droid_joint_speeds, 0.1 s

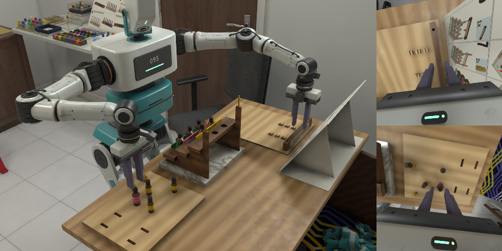R joints 105 73 -103 110 -85 90 -148, 410 -367 114, 0 1 -100, 8 -100 -1, 35. L joints 97 31 -116 42 111 -81 102, 619 367 72, 0 0 -100, 100 7 0, 36. Torso joints 343. Base. Camera 1242 -1005 922, -58 64 -51, 75 66 -3

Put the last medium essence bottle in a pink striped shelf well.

[-0.01, 0.03, 0.00, 0.01, -0.01, 0.00, -0.01, 0.73, 0.00, 0.00, 0.00, 0.01, 0.00, 0.00, 0.00, 0.72, 0.000, 0.000, 0.000, 0.00]
